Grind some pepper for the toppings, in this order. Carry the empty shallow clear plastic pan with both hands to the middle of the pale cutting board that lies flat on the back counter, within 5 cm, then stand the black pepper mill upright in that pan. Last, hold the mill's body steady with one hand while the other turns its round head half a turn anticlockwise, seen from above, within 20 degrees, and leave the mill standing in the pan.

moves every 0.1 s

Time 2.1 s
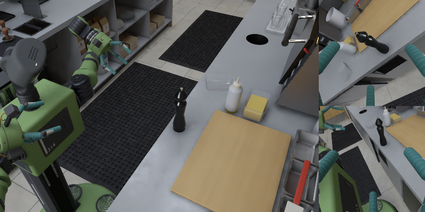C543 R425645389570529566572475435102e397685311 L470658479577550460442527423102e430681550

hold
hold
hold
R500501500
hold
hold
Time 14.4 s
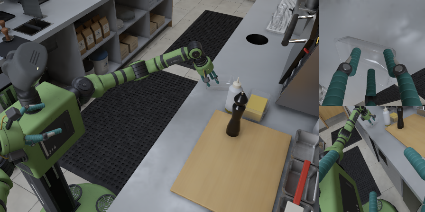C543 R425647389570529566572475435102e397686311 L573723532547588508422546459042e480698523

L501526500
L501522500500500500491
L501517500500500500500
L501514500
L500509499
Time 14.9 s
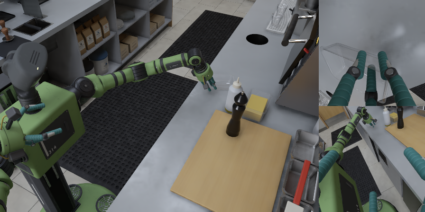C543 R426647389570529566572475435102e397686311 L573733532547588508421546459022e479701524

hold
L500501500
hold
hold
L500500500500500500477
hold
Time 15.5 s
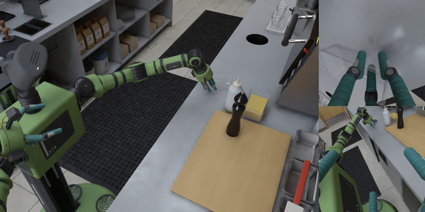C543 R426647389570529566572475435102e397686311 L573734532547588508421546459022e479701524

hold
hold
hold
L500501500
L499502499
L492502494
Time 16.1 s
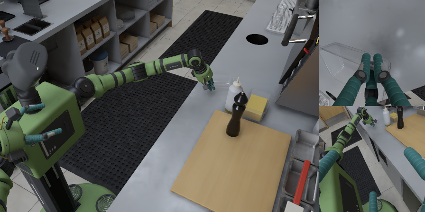C543 R425647389570529566572475435102e397686311 L573734532548588509422547459007e478701524

L483502487500499500500
L472501478500498500500
L464501470500497500500e469477531
L462501463499497500500
L462501458499497501500e479444518
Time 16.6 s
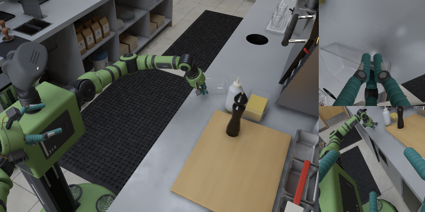C543 R425647389570529566572475435102e397686311 L561734523548587511424548457007e467694536

L465502455e486449509
L467502454499497501500e494469502
L469502454499497501500e499493500
L471503454499497501500e506524498
L474503453499497501500e512553493
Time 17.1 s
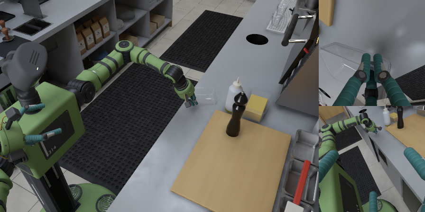C543 R425647389570529566572475435102e397686311 L547734504547587513425547454007e464682538

L475503452499497500500e517565485
L476502451499497500500e521561476
L477502450499496500500e523549471
L477502450499496500500e524534469
L476502450499497500500e525519468
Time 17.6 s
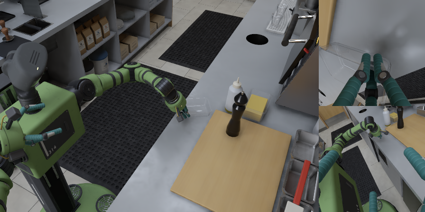C543 R425647389570529566572475435102e397686311 L536734483546587515428547449007e473706528

L476502450499497500500e524510470
L476502450499497501500e526503467
L476502450499497501500e526498466
L476502450499497500500e526487467
L475502450499497500500e526479466
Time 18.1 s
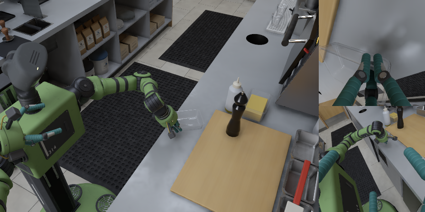C543 R425647389570529566572475435102e397686311 L523734458545587517431547445007e485707513

L475502451500497500500e526472463
L475502451500497501500e524473458
L476502451499497501500e521474455
L477502453499497501500e517477454
L479502457499497500500e513481456
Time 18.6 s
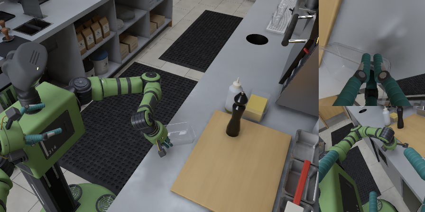C543 R425647389570529566572475435102e397686311 L512734437544587520434547442007e495696494

L483502466e508484463
L488502476e505484475
L494501487e502487488
L498500494e501489495
hold
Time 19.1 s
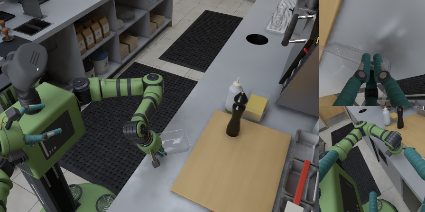C543 R425647389570529566572475435102e397686311 L507734427544587520435547441007e498689483

hold
hold
hold
R501500500500500500496 L501500500500499500515
R507503502502502501500
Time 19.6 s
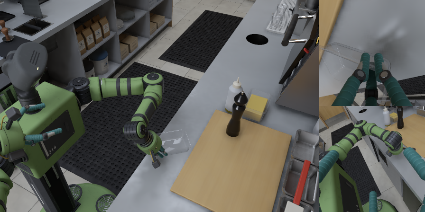C543 R425647389570529566572475435101e397686311 L507734426544587520435547440010e498688483

R514505505504503503494 L501500500e500494502
R523509508507506505500 Le500492502
R530511510509507507497 L500497500500500500505e500489502
R534514512510509508500 L499489500e499482499
R537515513511509508497 L498477499499500500513e498473501
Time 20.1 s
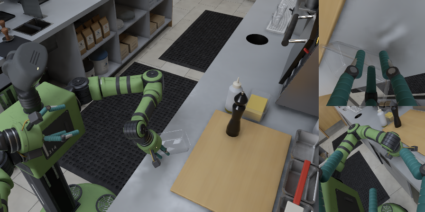C543 R436651392573528562567488427092e399688312 L507733427544587521435547440027e498684483

R537516513511510508500 L497463500498498500500e495460502
R537517513512510508496 L496457503496495500504e491453506
R536518513512510508500 L498466509493490499500e489458515
R536518514512510508497 L500483514489486498500e489472523
R536519514512511508500 L502496517487483498500e492489527
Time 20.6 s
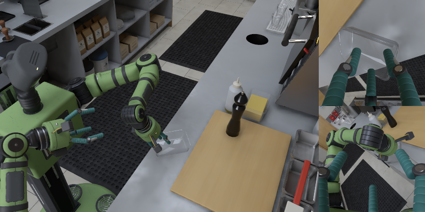C543 R454660399579527555554513417081e407691316 L506718430543588517445541428041e494667487

R535521514512511509497 L504500518487483498500e493498528
R534522513512511509500 L504501518487483497500e494505527
R532523513512510509497 L503500518487483497503
R531523513512510508500 L503500518487482497500
R530525513512510508496 L504500518487482497500
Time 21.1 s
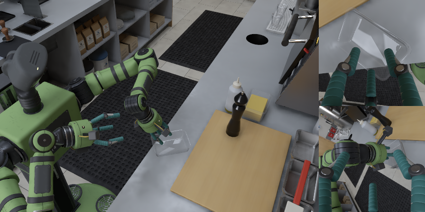C543 R469670405583529547537535414072e417696323 L508718438543590510469526408044e491668500

R530526513511511509500 L504501518487482497500
R529526513511511509497 L503500518487483498500
R528527513512510509500 L503500518487483498500
R526528513512510508497 L503500518487483497503
R525529513512510508500 L503500518487482497500
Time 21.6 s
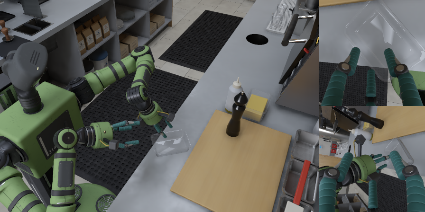C543 R482682411586532540517555418064e425705333 L509718446545589504497506400047e486673512

R525530513511510508497 L503500518488483497500
R524531513511510509500 L504500516489484498500
R523532513512510509496 L503500514490486498500
R522532513512510508500 L503500510492489498500
R521534513512510508497 L501500508494493498500
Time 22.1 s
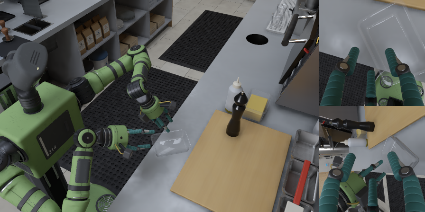C543 R493697417587538532496570429055e430716343 L511718453548588500519489402047e481677522

R519534513511510508500
R518535513511510509497 L500500502499499500500
R517534512511510508500
R517533512511509508500
R514530510509508507500
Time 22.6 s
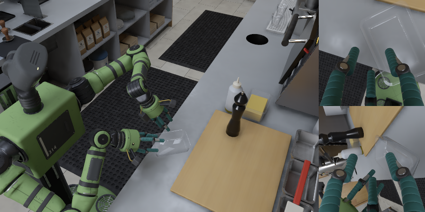C543 R501711423586543527478579442051e430726354 L511718453548588499521488403047e480678523

R512526509508507506497e498512513
R508519507506505504500e499506508
R506514505505504503500e500501503
R503507503
hold
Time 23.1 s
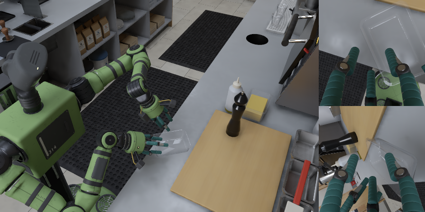C543 R505719426585547524468582452048e430729358 L511718453548588499521488403047e480678523

R500500500 L500500500
R500500500
hold
R500501500 L500501500
R502508500e500497494 L501508500
R503515501500500500494e501492488 L502517500500500500495
R505523501e503484482 L503525500
R505526501500500500485e504478479 L504528499500500500485
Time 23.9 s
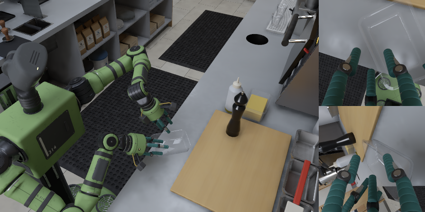C543 R506724426585547524469582452042e430726355 L511723453548588499521488403042e480680523

R505526501e506473481 L503527499
R503522501500500500490e507471484 L502524500500500500490
R502518500e508471488 L500519500
R501514500e507474491 L500515500
Re505482495 L500509500
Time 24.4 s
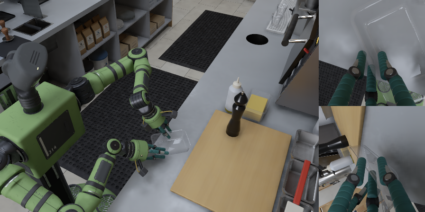C543 R507734426585546523469582452022e433714348 L512734453548588499521488403022e480683523

hold
R500502499
hold
R500502499
R500502499500500500478 L500499500500501500478
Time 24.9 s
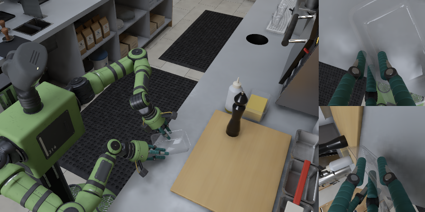C543 R507734426585546524469582453022e434712348 L512735453548588499521488403022e480683523

hold
L500500500500500500500
hold
R501500499 L500499500
R501492499 L500490500
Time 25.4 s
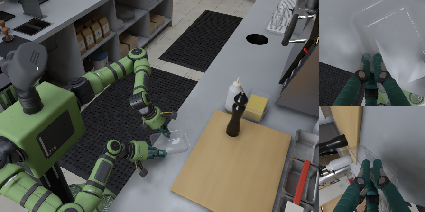C543 R507734427585546525469583453007e433712347 L512734453548588499521488403007e480683524

R503481498 L502479499
R510468495499502500500 L509466496500501500500
R519464491e509473502 L520463492500502500500
R534473485499504501500e509476504 L536472486500503500500e510485485
R547488481499505500500e508484508 L549487481500504500500
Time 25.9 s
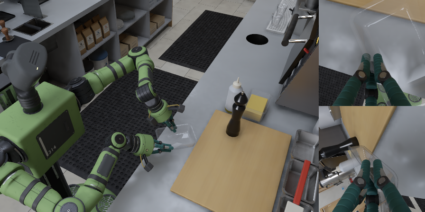C543 R515721423586547523467582453007e436704348 L521722450547588498518488402007e482679521

R553499478499506500500e507492511 L556498478500505499500
R555503477499506500500e509494516 L558501477500506499500
R554502477499507500500e510494520 L557501477499506499500
R553502478499507500500e511493524 L557501478499506499500
R553503478499507500500e512492529 L557501478499505499500
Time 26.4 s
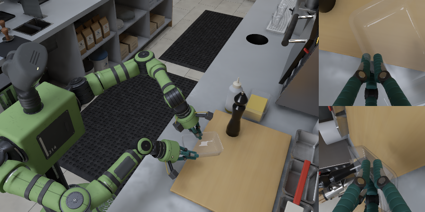C543 R540722414587547516464582456007e440700354 L547722440547588494510488401007e490676508

R553504478499506500500 L556502478500505499500
R550507479499506500500 L553505479500505499500
R544511481499506500500 L547509480500505499500
R533516485 L535515485
R523520489 L524518490
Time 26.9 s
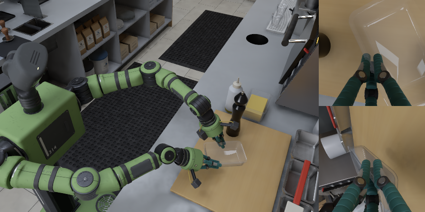C543 R559726406588547511461582459006e445698371 L569727431546588492504488401007e496678490

R514520493 L514518494
R509517496 L508515497
R504511497 L503510499
hold
R500504499499502501500 L499502500
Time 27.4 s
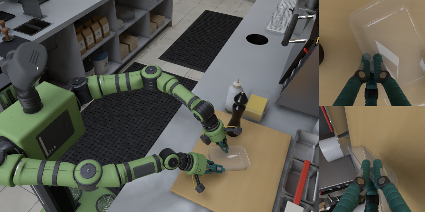C543 R562731404588546510462583458006e445700379 L572731430547588491504488401007e497681486

hold
hold
R501501500500500500500 L501501500500500500500
hold
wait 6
R500501500500500500515 L500500500500500500515
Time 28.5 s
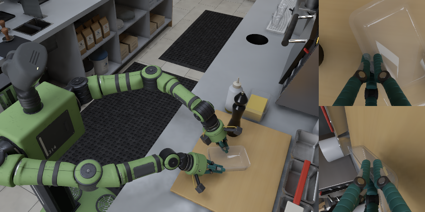C543 R562731404588546510462583458006e445700379 L572731430547588491504487401007e497681486

hold
R500503499499501501500 L499501500
R500503500 L499501500500501500500
hold
R500502500500501500500
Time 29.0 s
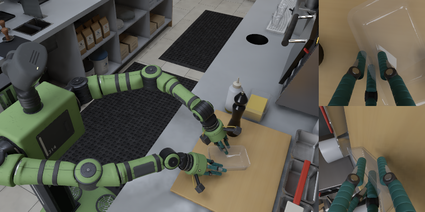C543 R562731404588547509461582458022e445699380 L571731430547588491503487401022e497681486

R500502500500501500505 L501500499500500500504
R499495500 L500494500
R497485500500500500524 L499483500500500500515
R491468501499498499500 L497468502501500500500
R483453500499497497530 L496453503501501499512
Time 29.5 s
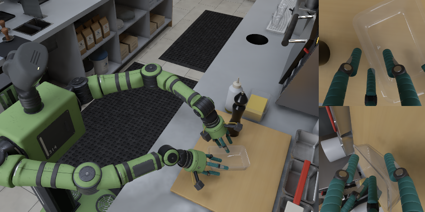C543 R561725404588546509461582458049e445698375 L571724430547588491503488401043e497679487

R473449501498493493500 L497444508503504499500
R464454503496489489525 L500441514506507498509
R461463505495486487500 L504442521509509498500
R463469506495486487511 L507443523510510497511
R471476505496489490500e484500466 L508445526511511497500
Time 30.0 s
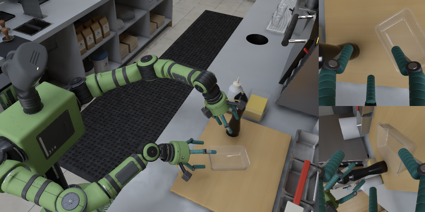C543 R545706406592532522483583448088e439696351 L572698438549587494491499400069e494668487

R478482504498492493500e489497477 L509448530512513497513
R487489503499495496500 L509453533513514496500
R494495502 L510459534514515496510
R499499501500499499500 L510468532513514496500
L509477529512513497503
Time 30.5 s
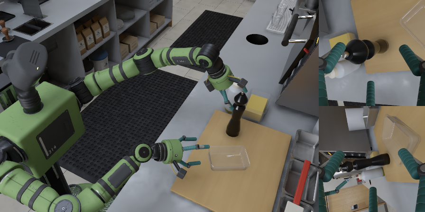C543 R540702407592528527491583445088e436695345 L576680451553585500471517406088e492660486

L507485523510511497500
L506489517507508497500
L504494510504504498500
hold
hold
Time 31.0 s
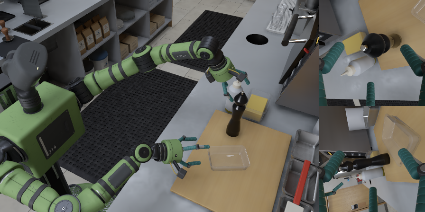C543 R541702407592528527491583446088e436696345 L578675458556583502462528412092e491658487

hold
hold
L500501500500500500497
L505509500
L510519501500500500493
L517530501
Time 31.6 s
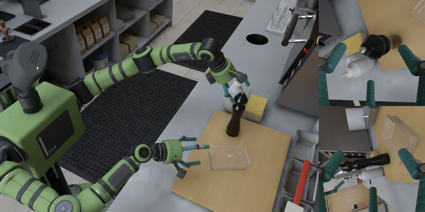C543 R540702407592527527491583446088e436696345 L579678458556583502462528412084e491659487

L520534501500500500496
L518530501
L514521501
L507511500
hold
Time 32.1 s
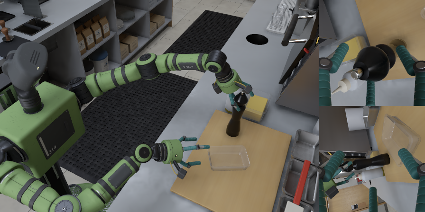C543 R541702407592528527491583446088e436696345 L587689459556583502462528412080e494665484

hold
hold
L500500501500500500460
L500500500500500500460
L500500500500500500460
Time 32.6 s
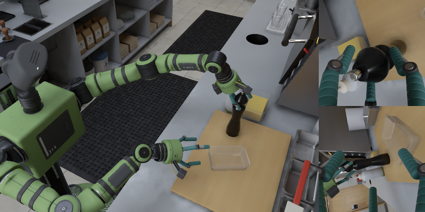C543 R541702407592528527491583446088e436696345 L587690459556583502462528412061e494665484

L500500500500500500460
L501500500500500500490
L501500500500500500490
L500498500500500500490
L499489499500501500500
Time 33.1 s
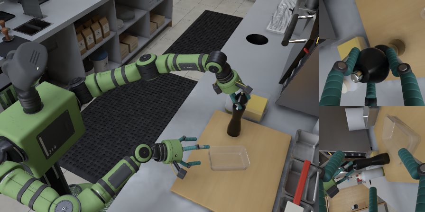C543 R541703407592528527491583446088e436696345 L587689459556583502462528412050e494665483

L498477496500502500500
L494463489500506499500
L489457481500511499500
L485467474500516499500
R499499500 L484482470500520500500
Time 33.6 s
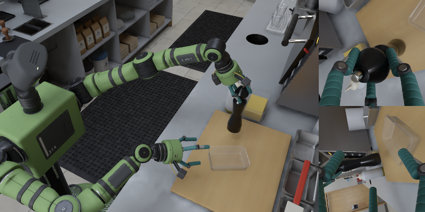C543 R540702407592527527491583446088e436696345 L583675451556583493449528419050e492658477

L484495469500522500500
L484500469500522500500
L482500468500522500500
L481499467500522500500
L481498467500523500500
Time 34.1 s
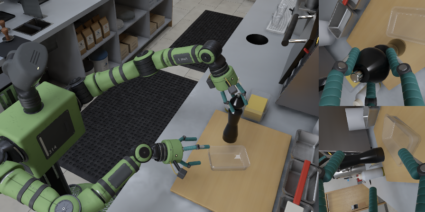C543 R541702407592528527491583446088e436695345 L575675437550583475424528442050e492659481

L482499468500522500500
L483499468500522500500
L483499468499522500500
L484499471499521500500
L485499474500518500500
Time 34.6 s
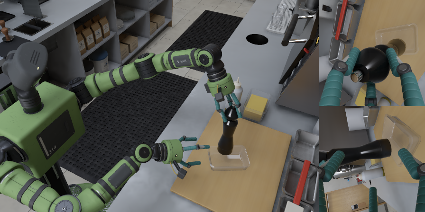C543 R541702407592528527491583446088e436695345 L568675423538583459409528471050e493660479

L488499481500513500500
L492499486500509500500
L495499493500505500500
hold
hold
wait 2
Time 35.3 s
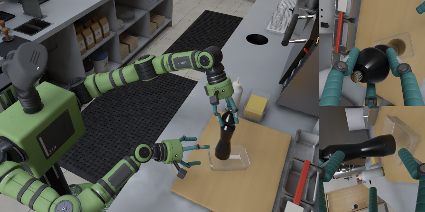C543 R541702407592528527491583446088e436695345 L565675418534583455406528481050e493660476

hold
L500504501500504500500
L499510501500507500500
L499518502500511501500
L499521501501513501500
L499521501501513501500
